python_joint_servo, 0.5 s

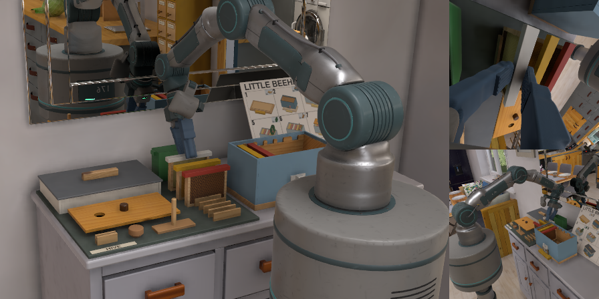R joints -5 64 61 2 81 -87, 634 55 118, -45 -1 -89, -89 -1 45, 19. Torso joints 306. Base. Camera -911 869 748, 81 -48 -33, -50 -86 3
arm.servo_j([-0.079, 1.125, 1.057, 0.029, 1.422, -1.514])
arm.gripper.move(0.019)
torso.move(0.306)
base.move(0.000, 0.000, 0.000)

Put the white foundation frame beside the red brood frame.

arm.servo_j([-0.079, 1.015, 1.052, 0.029, 1.536, -1.510])
arm.gripper.move(0.010)
